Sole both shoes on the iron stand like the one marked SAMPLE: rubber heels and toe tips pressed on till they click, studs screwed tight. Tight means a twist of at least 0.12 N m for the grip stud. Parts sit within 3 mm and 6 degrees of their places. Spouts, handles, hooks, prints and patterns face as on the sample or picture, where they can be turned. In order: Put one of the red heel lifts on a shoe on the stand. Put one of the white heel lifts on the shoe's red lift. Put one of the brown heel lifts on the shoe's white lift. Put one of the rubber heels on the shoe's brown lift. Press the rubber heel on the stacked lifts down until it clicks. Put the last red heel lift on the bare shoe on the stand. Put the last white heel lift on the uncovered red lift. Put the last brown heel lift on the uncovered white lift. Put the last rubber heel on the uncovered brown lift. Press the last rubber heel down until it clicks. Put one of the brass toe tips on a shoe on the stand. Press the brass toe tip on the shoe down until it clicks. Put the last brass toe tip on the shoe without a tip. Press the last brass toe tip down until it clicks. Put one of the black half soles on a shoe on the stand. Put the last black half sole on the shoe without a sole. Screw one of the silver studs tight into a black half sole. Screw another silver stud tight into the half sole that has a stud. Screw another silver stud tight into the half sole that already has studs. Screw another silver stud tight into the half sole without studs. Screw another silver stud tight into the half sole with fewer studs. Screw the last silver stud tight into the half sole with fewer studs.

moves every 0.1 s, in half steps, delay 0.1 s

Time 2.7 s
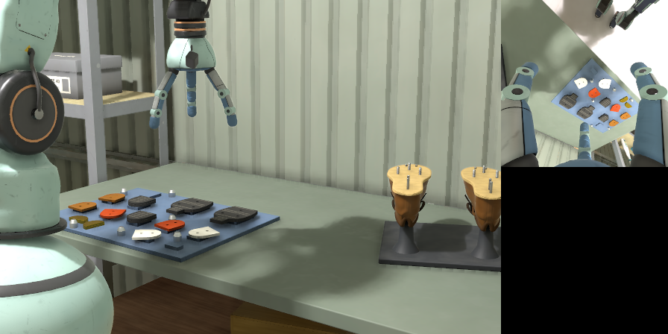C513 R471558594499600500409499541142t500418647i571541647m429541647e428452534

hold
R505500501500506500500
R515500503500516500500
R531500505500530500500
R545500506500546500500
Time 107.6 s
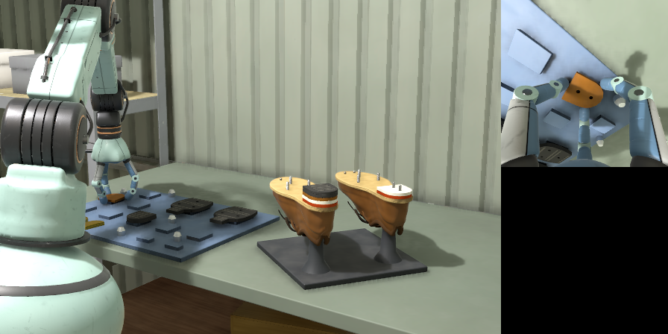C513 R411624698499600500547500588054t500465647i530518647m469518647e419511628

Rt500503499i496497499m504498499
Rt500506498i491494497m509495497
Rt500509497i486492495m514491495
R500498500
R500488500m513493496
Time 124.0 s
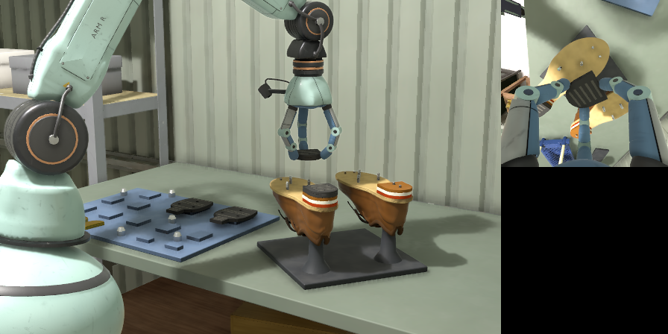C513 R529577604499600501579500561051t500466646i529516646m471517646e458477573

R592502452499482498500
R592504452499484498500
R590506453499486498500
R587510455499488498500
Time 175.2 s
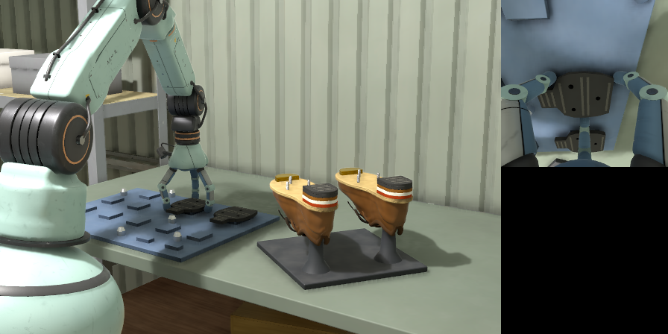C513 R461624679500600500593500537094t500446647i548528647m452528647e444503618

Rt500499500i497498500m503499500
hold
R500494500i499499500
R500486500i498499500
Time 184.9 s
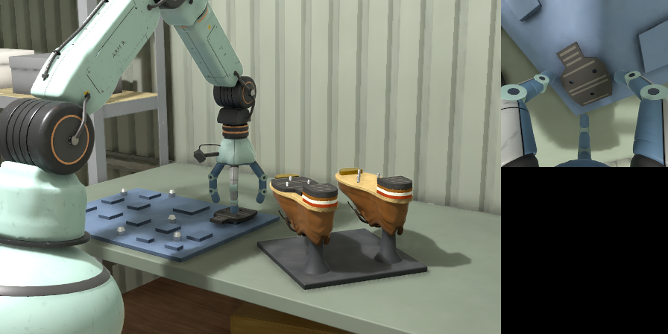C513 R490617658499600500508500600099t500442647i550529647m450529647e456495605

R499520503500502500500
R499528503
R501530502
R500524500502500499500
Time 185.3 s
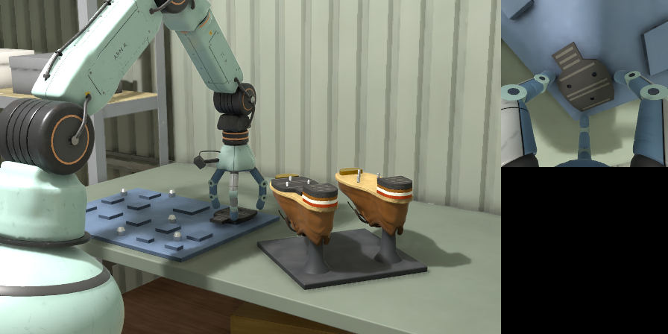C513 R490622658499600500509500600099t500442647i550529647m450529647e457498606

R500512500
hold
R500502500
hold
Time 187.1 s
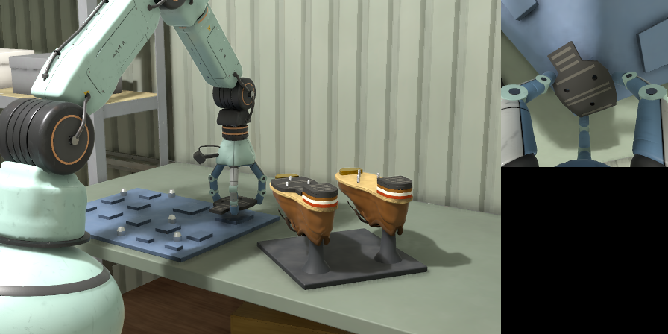C513 R490616658500600501507499600093t500444647i547526647m453526647e455495604

R509422495500484500500
R511428491500482500500
R516434488500480500500
R523442487500482500500
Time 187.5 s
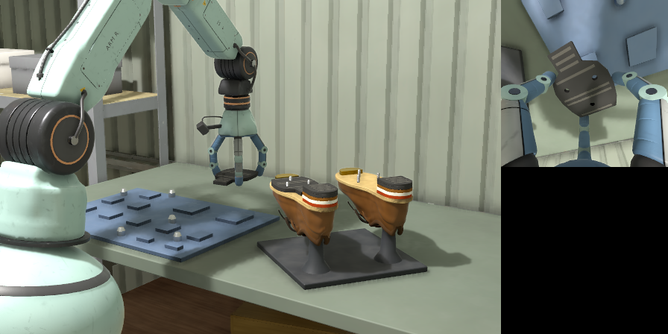C513 R491599657500600501495499600093t500444647i547526647m453526647e452487597

R526450485498482501500
R528458481498482501500
R534462478499482498500
R539466475499480498500
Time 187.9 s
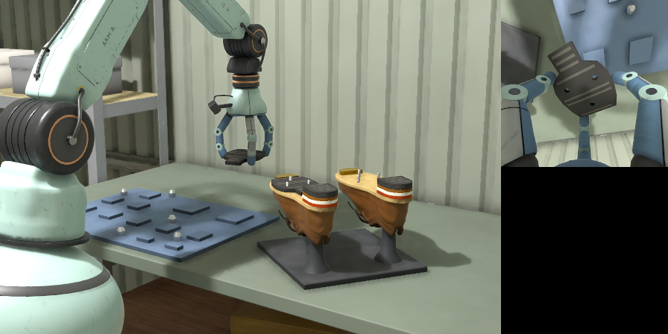C513 R497588653499600500481499598093t500444647i547526647m453526647e451484593

R551472468500476500500
R561474462500472500500
R567478457498470501500
R568482454498470501500
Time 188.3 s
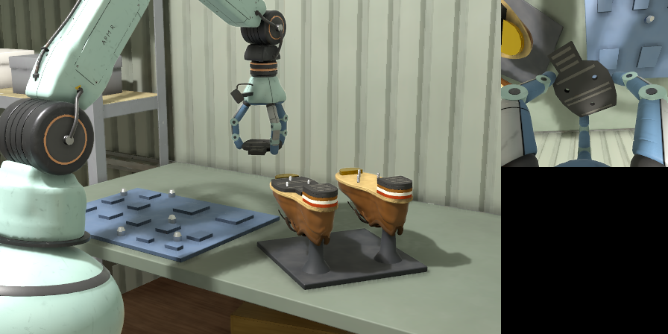C513 R508581647499600501463499593093t500444647i547526647m453526647e454483589

R571486455499470498500
R573488454499470498500t500503500i496498500m503499500
R573492454500472500500
R573496454500474500500
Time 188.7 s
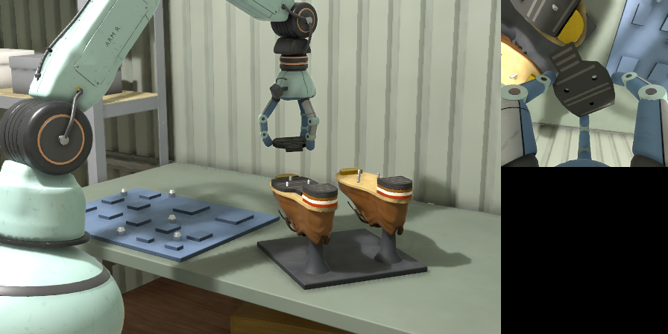C513 R523578636499600500443499582092t500444647i546526647m454526647e460485586

R573500454499476498500m503498500
R571504455499478498500i498498500
R569506456499480498500
R567510457499482498500
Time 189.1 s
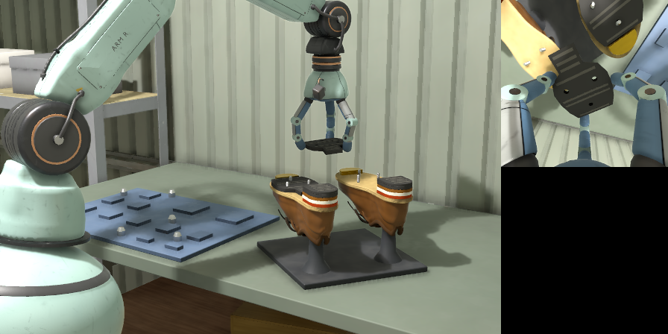C513 R539577626499600500428499570090t500445647i545526647m454526647e469489584

R553516465500490500500
R538520474500496500500
R523516487
R509512495i499500500m501497500
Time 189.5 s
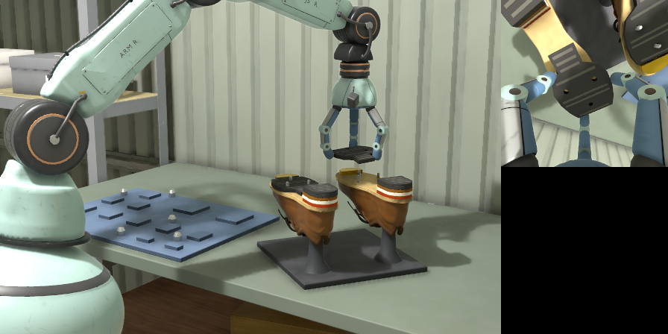C513 R551581618499600501422499563090t500445647i545525647m455526647e477495582

hold
hold
hold
hold
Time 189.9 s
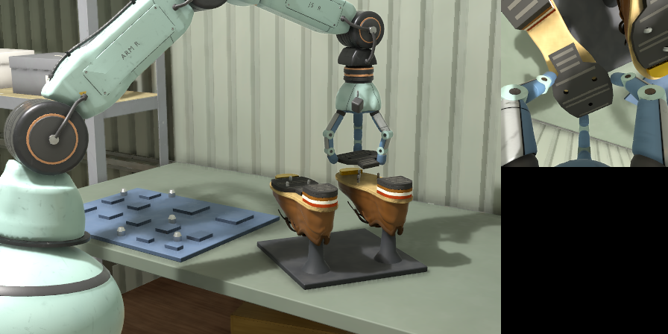C513 R553582618499600500422499563090t500445647i545526647m454525647e478496582

hold
R505506497500498500500
R511510491499496503500
R515514489500496504500
R516514491500496504500
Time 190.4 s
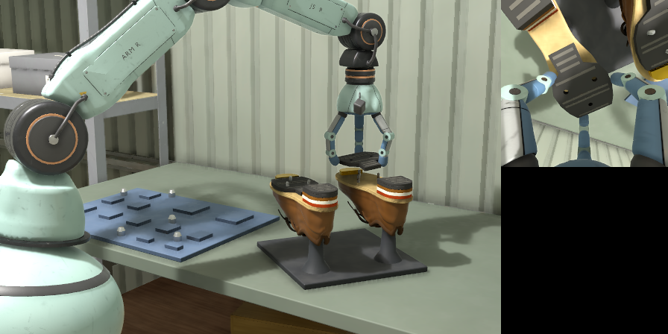C513 R554583617498600500421499562090t500445647i545526647m454525647e479497582

R510514494499494503500
R506516494
R503512498501498502500i500498500m502499500
R502510499501498502500
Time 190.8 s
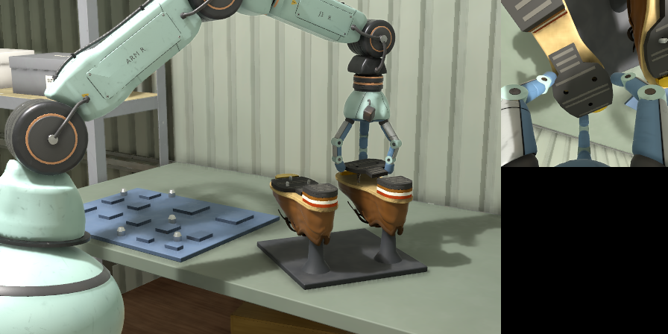C513 R556587615496600500419497559090t500445647i545526647m454525647e482501582

R500508500
R500508500
R500508500
R500510500
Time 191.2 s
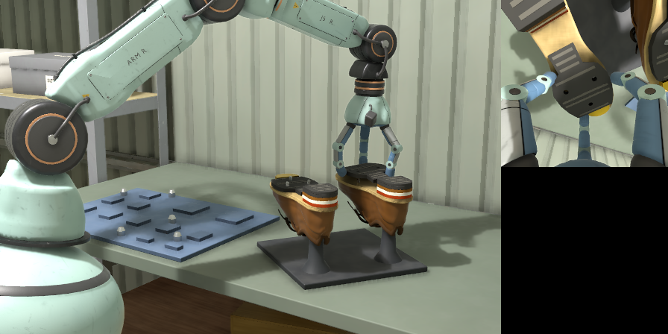C513 R556589615495600500419496558090t500445647i546525647m454526647e483502582

R500512500
R500514500
hold
hold
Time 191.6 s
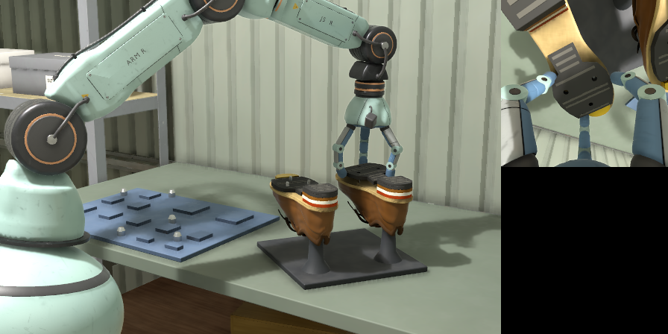C513 R556589615496600502419495558090t500445647i546525647m455526646e483502581

R499510498498500501500
R499510498501500502500i499500500m501497501
R499508498502500503500
R500506500504500502500
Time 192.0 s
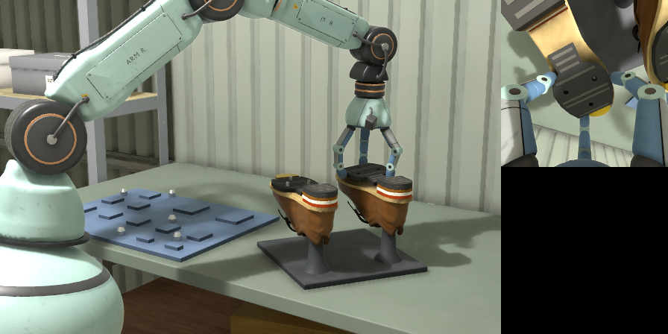C513 R556589615496600504419494558090t500445647i546525647m455526646e483501581

hold
R500504500501500502500
hold
hold
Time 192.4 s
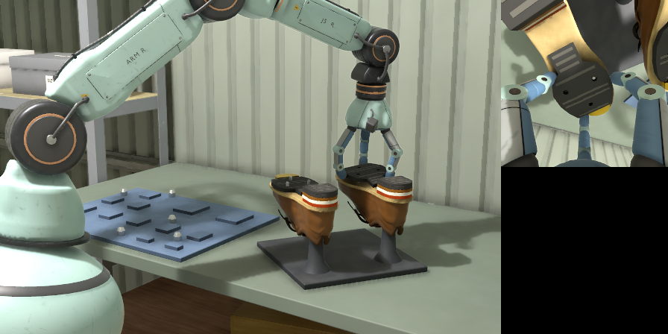C513 R556590615494600508419491558090t500445647i546525647m455525646e483501580

hold
Rt500501500m500499500
Rt500501500i500500501m501500500
Rt500498500i502501500m498501500
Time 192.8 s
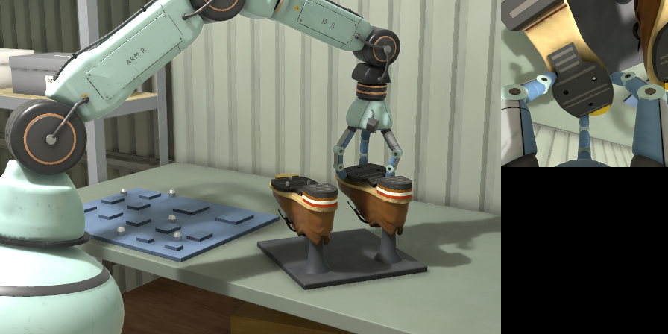C513 R556590615494600508419491557090t500445647i546525647m455526646e483501580

Rt500495500i504502500m496502500
Rt500496500
hold
Rt500501500m496502500
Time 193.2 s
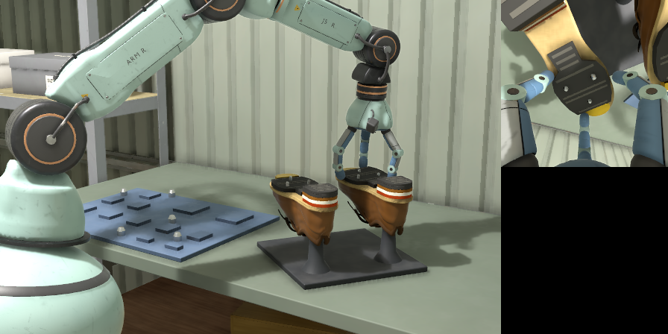C513 R556590615494600508419491558096t500441647i549527647m454526646e483501580

Rm495502501
R500502500
Rm495502501
Rm500501500
Rm501500499
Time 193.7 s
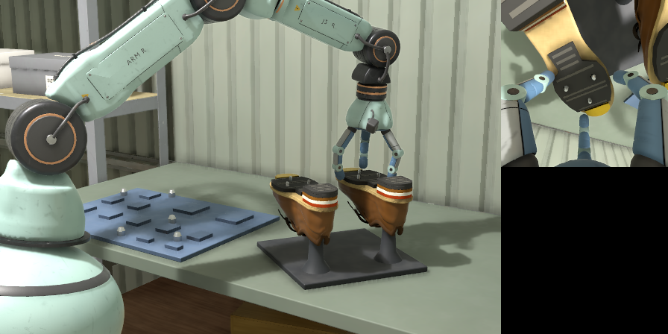C513 R556590615494600507419491558099t500441647i549527647m449528647e483501580

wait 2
R500496500499500498500
R500488500498500497500
R498474501495500496500i501501500m499501500
R498464501492500493500
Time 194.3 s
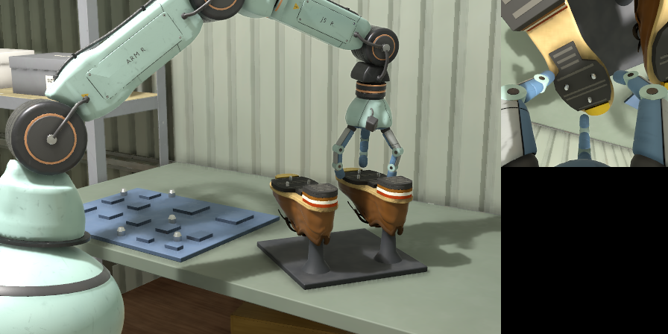C513 R556589615495600506419493558098t500442647i549527647m451528646e483500580

R498464501492500493500i501502500
R498474501494500497500
R501488502496500498500
R503496501
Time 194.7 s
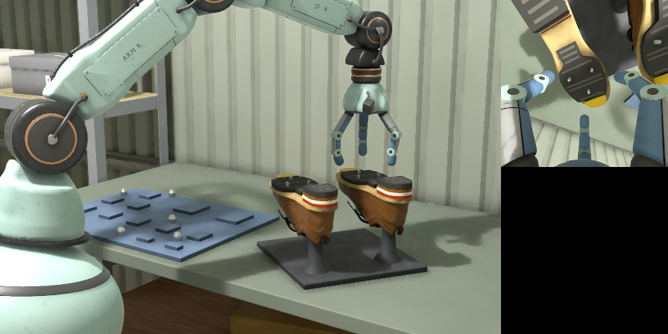C513 R556582615499600501418499558100t500442647i550529647m450529646e480498581

hold
hold
hold
R490490503t500512500i490494500m511494501
R477480509
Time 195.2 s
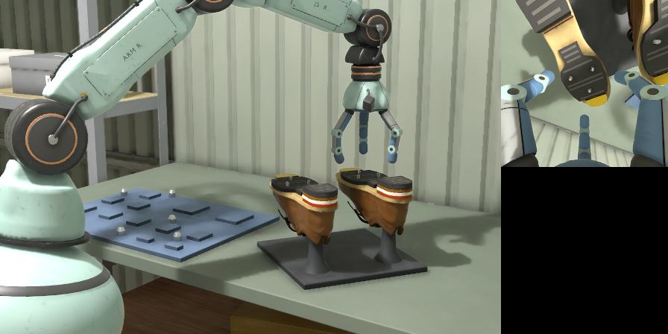C513 R556581615500600500418500558100t500442647i550529647m450529646e480497581

R456478516t500511500i490494500m511494500
R436484521i490494500m510494500
R417488529t500511500i490494500m510494500
R406492533t500511500i489494500m511494500
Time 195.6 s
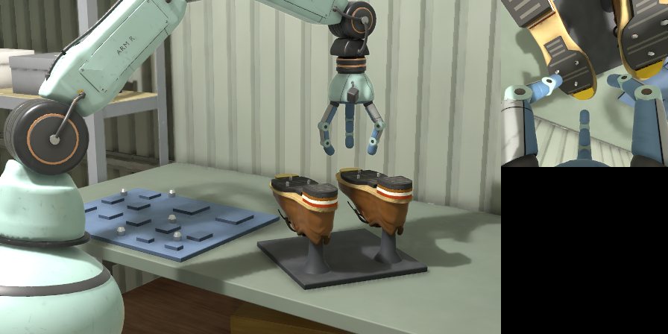C513 R547577618500600500418500558074t500454647i539523647m462522647e472491581

R401496536501498502500t500512500i489494500m511494500
R403498535t500513500i489494500m511494500
R401500536t500513500i489494500m511493500
R400502535500498500500t500512500i495497500m505497500
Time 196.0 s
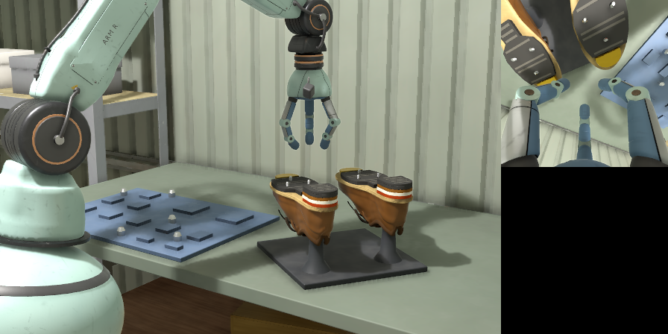C513 R526576626500600500418500557046t500468647i527515647m474515647e459481581

R400508535t500506499i495497499m505497499
R401512536501498502500t500503498i496497498m504497498
R404514534t500502499i495497499m505497499
R404518534501498502500i498499500m502499500
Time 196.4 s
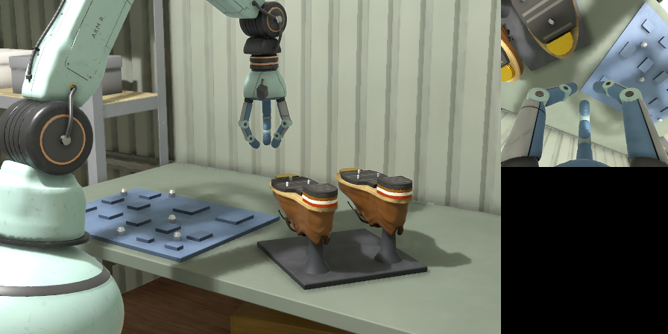C513 R504578634501600500417501556027t500479646i519511646m482511646e448476580

R404524534t500502500i499500500m501500500
R404528534499498503500t500502500i499500500m501500500
R411532533t500499501i500500501m499501501
R417534529501498502500
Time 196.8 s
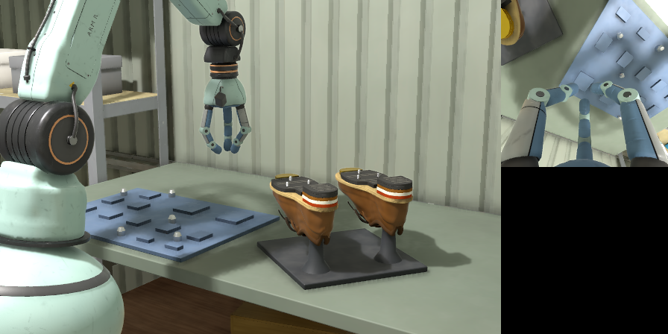C513 R483583641500600500417500555022t500481646i517510646m484509646e441474581

R429534525
R437534523501498502500m499500500
R445540520
R451544519501498502500
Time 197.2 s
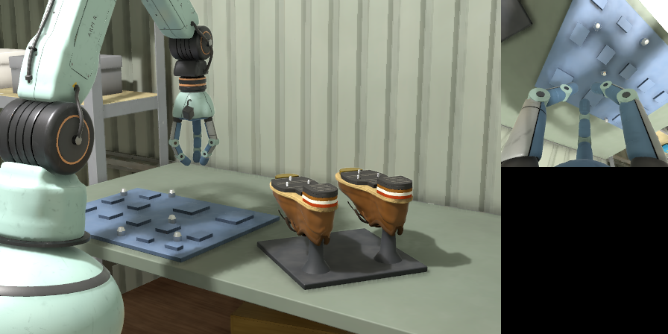C513 R466590647500600500416500554024t500480647i517510647m483510647e438474585

R458550515
R466554513
R474558511
R479560508
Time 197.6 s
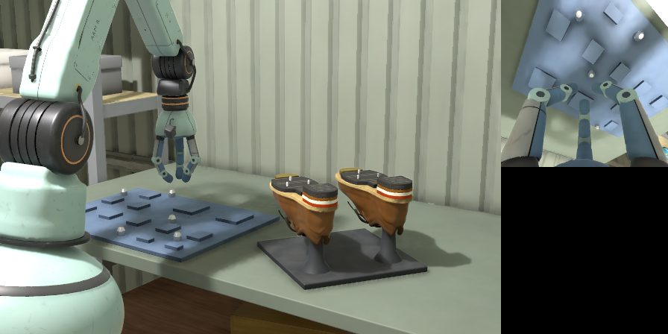C513 R457601651500600500416500554024t500480647i517510647m483510647e438478592

R484560505
R492552502
R497536502
R498518501
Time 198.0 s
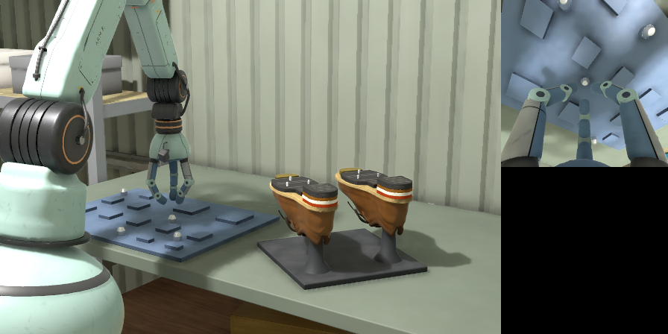C513 R453614652500600500416500553024t500480647i517510647m483510647e439484600

R500508500
hold
hold
R500498500
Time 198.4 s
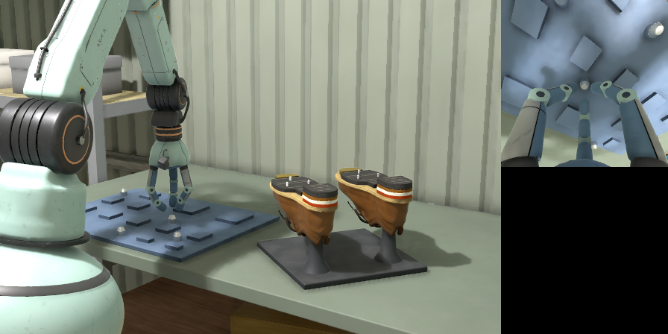C513 R453617652500600500416500554024t500480647i517510647m483510647e439485601

R500498500500498500500
hold
hold
R500510500500494500500
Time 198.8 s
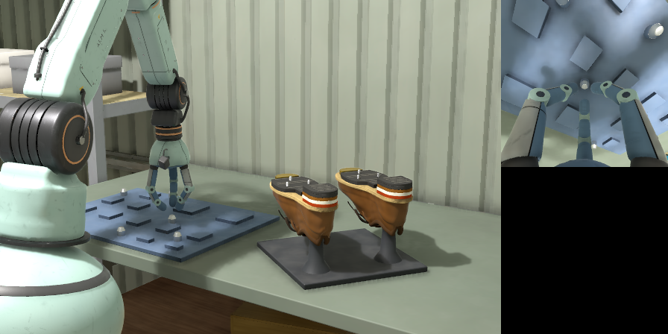C513 R453617652500600500415500553024t500480647i517510647m483510647e439485601

R498520501500488500500
R498530501500488500500
R500534500500490500500
R500528500500494500500
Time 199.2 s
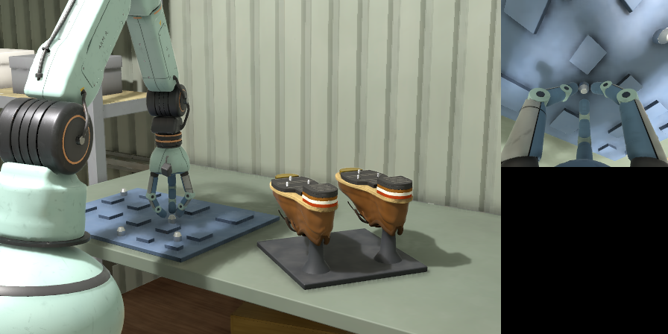C513 R453622652499600500411500546024t500480647i517510647m483510647e440487604

R500514500
R500506500
hold
hold
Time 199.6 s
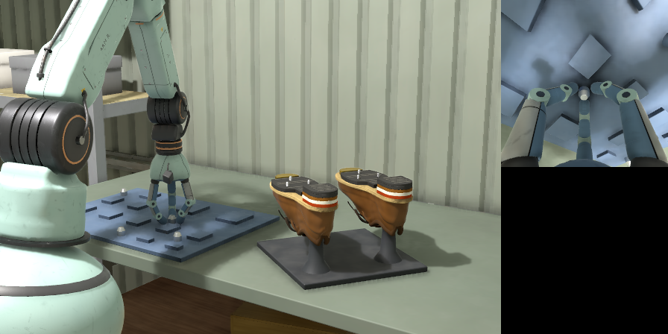C513 R453625652499600500411500545024t500480647i517510647m483510647e441489606

Rt500505500i495497500m505497500
hold
Rt500506500i495497500
Rt500506500i494497500m505497500
Rt500502499i497498498m503498498
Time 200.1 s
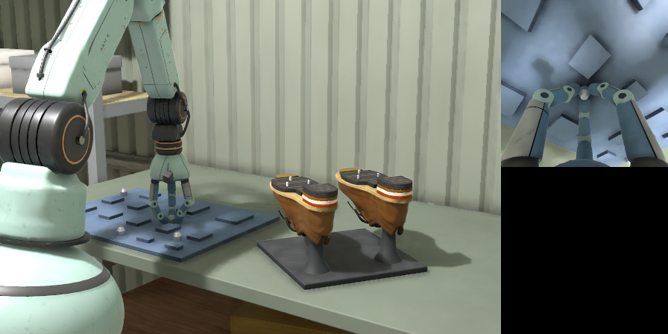C513 R453625652499600500411500545016t500484647i513508648m486508647e441489606

Rt500505497i493495496m508496496
Rt500508495i489493493m512493493
Rt500509495i488493493m512493493
R500498500
